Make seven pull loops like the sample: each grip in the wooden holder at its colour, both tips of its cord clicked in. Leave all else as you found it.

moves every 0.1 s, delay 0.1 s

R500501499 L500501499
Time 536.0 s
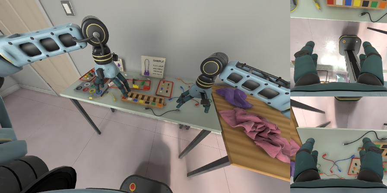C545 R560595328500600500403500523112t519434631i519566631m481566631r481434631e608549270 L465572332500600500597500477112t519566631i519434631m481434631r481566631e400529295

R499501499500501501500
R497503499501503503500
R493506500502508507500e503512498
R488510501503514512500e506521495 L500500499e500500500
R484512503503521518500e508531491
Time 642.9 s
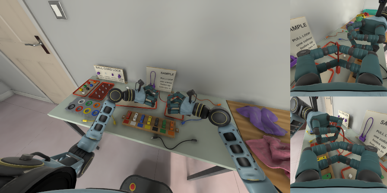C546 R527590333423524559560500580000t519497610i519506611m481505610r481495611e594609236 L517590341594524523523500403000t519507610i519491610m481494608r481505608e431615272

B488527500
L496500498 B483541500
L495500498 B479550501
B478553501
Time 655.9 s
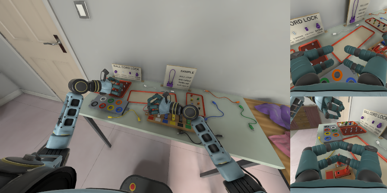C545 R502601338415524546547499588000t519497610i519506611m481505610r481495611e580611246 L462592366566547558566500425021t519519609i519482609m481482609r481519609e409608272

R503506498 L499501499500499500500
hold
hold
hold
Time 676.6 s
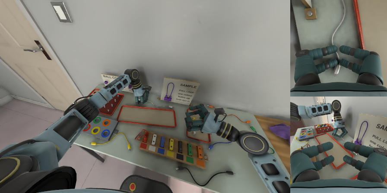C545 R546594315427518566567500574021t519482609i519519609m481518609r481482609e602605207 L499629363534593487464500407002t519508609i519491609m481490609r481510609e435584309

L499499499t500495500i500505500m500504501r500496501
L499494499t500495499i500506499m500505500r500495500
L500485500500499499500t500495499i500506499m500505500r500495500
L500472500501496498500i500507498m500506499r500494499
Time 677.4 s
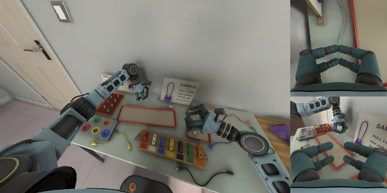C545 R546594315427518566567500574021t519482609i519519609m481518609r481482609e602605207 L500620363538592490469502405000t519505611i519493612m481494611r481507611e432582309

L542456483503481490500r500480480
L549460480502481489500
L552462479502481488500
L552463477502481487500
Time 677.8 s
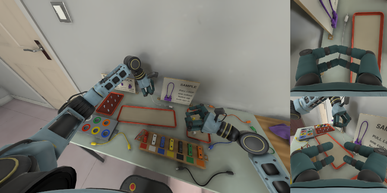C545 R546594315427518566567500574021t519482609i519519609m481518609r481482609e602605207 L512602359548588504493509401000t519503609i519494611m481495610r481506610e432581309

L552464477502481486500
L552464477501482486500
L551463478501483485500
L549462478500483485500
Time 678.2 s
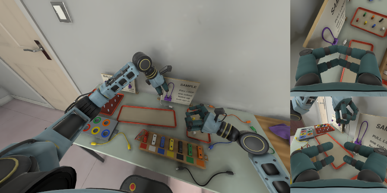C545 R546594315427518566567500574021t519482609i519519609m481518609r481482609e602605207 L530589352558580517516510402000t519503609i519494611m481495610r481506610e439582310

L540460481500484485500
L528457487500486486500
L514455493500488487500
L505456497499489488500
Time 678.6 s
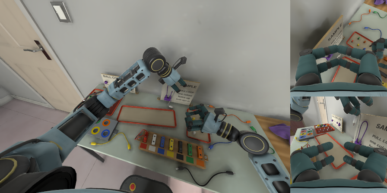C545 R546594315427518566567500574021t519482609i519519609m481518609r481482609e602605207 L544576347566570529535506406000t519503609i519494611m481495610r481506610e448581310

L499458498499492490500e503488504
L494461499e501485505
R497501504501499501500 L489464498e498483506
R493503512502498502500 L484467497501499499500
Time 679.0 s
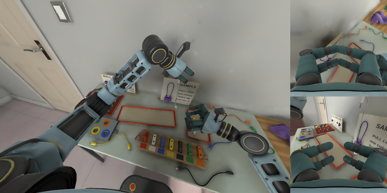C545 R546594315427518566567500574021t519482609i519519609m481518609r481482609e602605207 L545562346570562535544500410000t519503609i519494611m481495610r481506610e450577311

R486505524503496504500 L480472495
R479507536505493506500 L477476495
R474508543506492507500 L475480494
R470508543506493507500 L474484495
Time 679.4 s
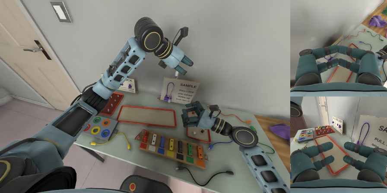C545 R543595320425514564565500576021t519482609i519519609m481518609r481482609e599609215 L540552346570561536545500411000t519503609i519494611m481495610r481506610e448572313

R470506538504495505500 L474488495
R470504530503497503500 L475492495
R473502523 L479496495
R475501518 L484498496
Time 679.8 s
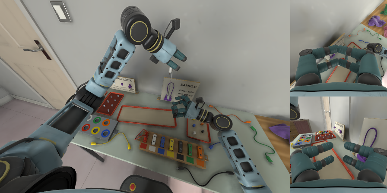C545 R533597335419504558558500581021t519482609i519519609m481518609r481482609e590614230 L531546344570561536545501411000t519503609i519494611m481495610r481506610e444571313

R479501514 L489500497
R483500511
R488500507
R493501504
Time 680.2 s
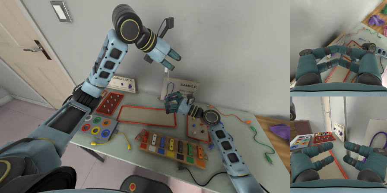C545 R526597340419503558558500582021t519482609i519519609m481518609r481482609e586614236 L527546343570561536545500411000t519503609i519494611m481495610r481506610e441572313

hold
hold
hold
hold
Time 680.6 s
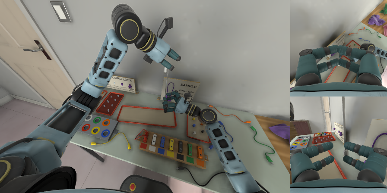C545 R524597342419504558558500581021t519482609i519519609m481518609r481482609e586615238 L526546343570562536545500411000t519503609i519494611m481495610r481506610e441572313

hold
hold
hold
hold
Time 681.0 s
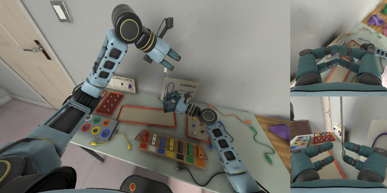C545 R524597342419504558558500581021t519482609i519519609m481518609r481482609e586615238 L526546343570562536545500411000t519503609i519494611m481495610r481506610e441572313

hold
hold
hold
hold
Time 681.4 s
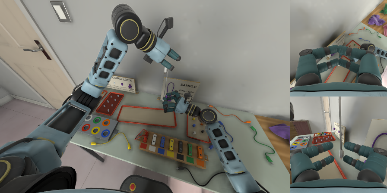C545 R524597342419504558558500581021t519482609i519519609m481518609r481482609e586615238 L526546343570562536545500411000t519503609i519494611m481495610r481506610e441572313

hold
hold
hold
hold
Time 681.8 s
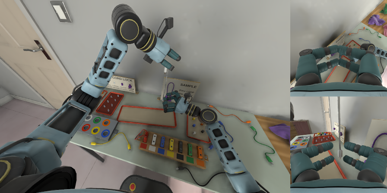C545 R524597342419504558558500581021t519482609i519519609m481518609r481482609e586615238 L526546343570562536545500411000t519503609i519494611m481495610r481506610e441572313

hold
hold
hold
hold
hold
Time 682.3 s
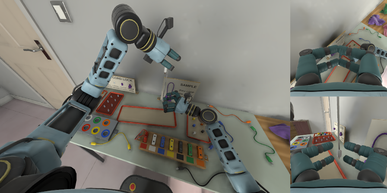C545 R524597342419504558558500581021t519482609i519519609m481518609r481482609e586615238 L526546343570562536545500411000t519503609i519494611m481495610r481506610e441572313

hold
hold
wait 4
R498497501
R495493503
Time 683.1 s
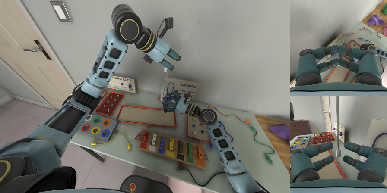C545 R524597342419504558558500581021t519482609i519519609m481518609r481482609e586615238 L526546343570562536545500411000t519503609i519494611m481495610r481506610e441572313

R493489505
R491488505
R492489505
R494491504
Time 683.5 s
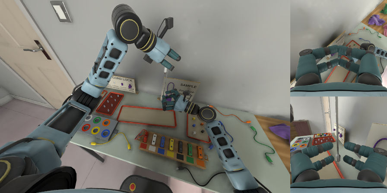C545 R522594343419504558558500581021t519482609i519519609m481518609r481482609e585614240 L526546343570562536545500411000t519503609i519494611m481495610r481506610e441572313

hold
hold
R499500499
hold
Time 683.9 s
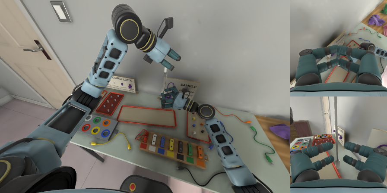C545 R521592344419504558558500581021t519482609i519519609m481518609r481482609e585613242 L526546343570562536545500411000t519503609i519494611m481495610r481506610e441572313

hold
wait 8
Rt500501500i500499500m500499500
Rt500505500i500495500m500495500r500504500
hold
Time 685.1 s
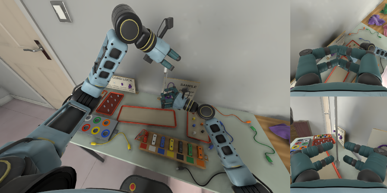C545 R521592344419504558558500581021t519482609i519519609m481518609r481482609e585613242 L526546343570562536545500411000t519503609i519494611m481495610r481506610e441572313

Rt500505500i500495500m500495500r500505500
Rt500505500i500495500m500495500r500504500
Rt500505500i500495500m500495500r500504500
Rt500505500i500495500m500495500r500504500
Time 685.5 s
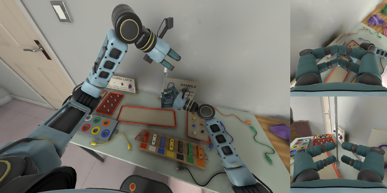C545 R521592344419504558558500581009t519488609i519513609m481513609r481486609e585613242 L526546343570562536545500411000t519503609i519494611m481495610r481506610e441572313

Rt500505500i500495500m500495500r500504500
Rt500505500i500495500m500495500r500504500
R503500497t500505500i500495500m500495501r500504501 L498505498500501499500
R507500494499500499500t500501499i500499499m500495500r500505500 L495512498500503497500
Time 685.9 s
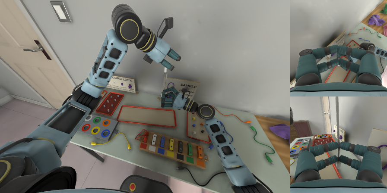C545 R521592344419504558558500581000t519493610i519509610m481507609r481490609e585613242 L526546343570562536545500411000t519503609i519494611m481495610r481506610e441572313

R514500490498501498500m500494499r500506499 L492524498501506495500
R520500486497502496500t500505496i500493495m500494495r500506496 L490535498502508492500
R523500484497503495500t500511492i500486489m500487488r500513488 L490543498502509490500
R523500483496503495500t500514488i500480482m500481480r500519481 L491547497502510489500
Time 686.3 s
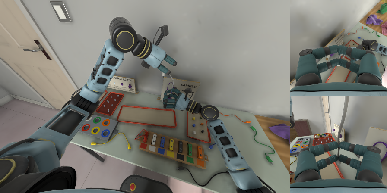C545 R525592342419506559559500581000t519493610i519509610m481506611r481491611e588613240 L525552343575558533540499409000t519503609i519494611m481495610r481506610e437579311

R520500483496503495500t500515486i500479480m500481479r500519480 L493548496503510489500
R518500484496503495500t500512489i500482483m500484484r500516485 L496548495503510489500
R515501485496503495500t500509492i500487489m500488489r500512490 L499548494504509488500
R513501486497503496500t500506496i500491494m500492494r500508494 L501548493504509488500
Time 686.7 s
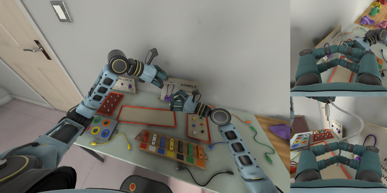C545 R532592337422514561562500578000t519496608i519506608m481504608r481494608e595610234 L522567342585547525530498405000t519503609i519494611m481495610r481506610e428594301

R510501487497503496500 L504548493504508488500
R507500487497503496500r500508494 L506548492504508488500
R504500489497503496500 L508543492504507489500
R502500491497503496500 L508536493504506490500
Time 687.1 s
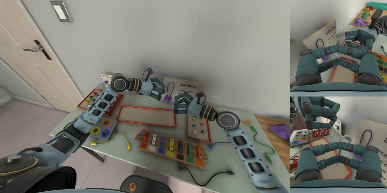C545 R536592333425520564565500576000t519495609i519507609m481504609r481493608e599608230 L524582340592534518520498402000t519503609i519494611m481495610r481506610e423605289

R500500494 L506525495
L503514497501502496500
hold
hold
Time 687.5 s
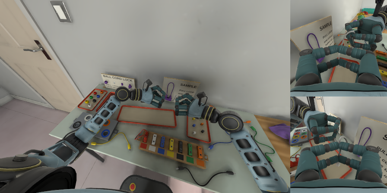C545 R536592331428524565567500574000t519495609i519507609m481504609r481493608e601607228 L526591338596525514515500401000t519503609i519494611m481495610r481506610e423610282

R500501499
hold
hold
hold
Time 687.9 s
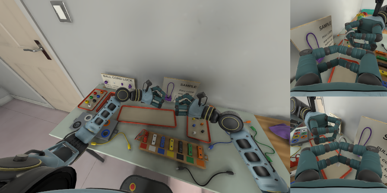C545 R536592330428524565567500574000t519495609i519507609m481504609r481493608e601607228 L526592338596524514514500401000t519503609i519494611m481495610r481506610e423611282

B498500500
B490500500
B476500500
B461501500
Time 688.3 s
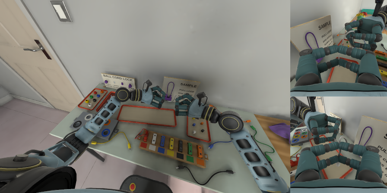C546 R536592329428524565567500574000t519495609i519507609m481504609r481493608e601607227 L526592337596524514514499401000t519503609i519494611m481495610r481506610e423610281

L499499495501500500500 B449501500
B442501500
B441501500
L500501500 B446501500
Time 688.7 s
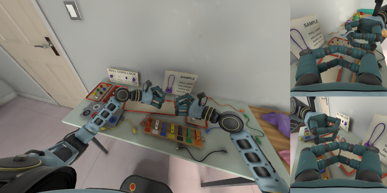C545 R537596325428524565567500574000t519495609i519507609m481504609r481493608e602611226 L527596332596524514514500401000t519503609i519494611m481495610r481506610e425614280

B457501500
B471500500
B486500500
hold
